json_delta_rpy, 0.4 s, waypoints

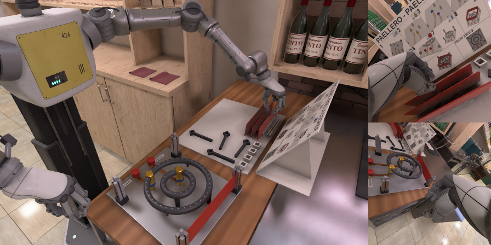R 487 -321 221, 0 0 -100, 85 53 0, 32, tips 15 27 134, 26 76 135, 7 75 135, -11 43 71. L 776 500 112, 1 0 -100, -99 12 -1, 14, tips 16 -35 135, 25 -65 135, 7 -65 136, -11 -44 71. Base. Camera 895 -445 676, -43 69 -58, 86 50 -5

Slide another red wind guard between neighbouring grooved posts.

{"right": {"position": {"x": -0.2, "y": 0.4, "z": 0.1}, "grip": 0.32, "thumb": {"thumb_x": -0.1, "thumb_y": -0.6, "thumb_z": -0.1}, "index": {"index_x": 0.0, "index_y": 0.6, "index_z": 0.3}, "middle": {"middle_x": 0.0, "middle_y": 0.7, "middle_z": 0.3}, "ring": {"ring_x": -0.3, "ring_y": 0.2, "ring_z": 0.1}}, "left": {"position": {"x": 0.6, "y": 12.8, "z": -10.1}, "rotation": {"roll": 0.3, "pitch": 0.4, "yaw": 0.0}, "grip": 0.14, "thumb": {"thumb_x": 0.3, "thumb_y": 0.0, "thumb_z": 0.0}, "ring": {"ring_x": -0.5, "ring_y": 0.4, "ring_z": -0.6}}, "base": {"forward": -0.1, "left": -0.1, "turn_left": 0.0}}
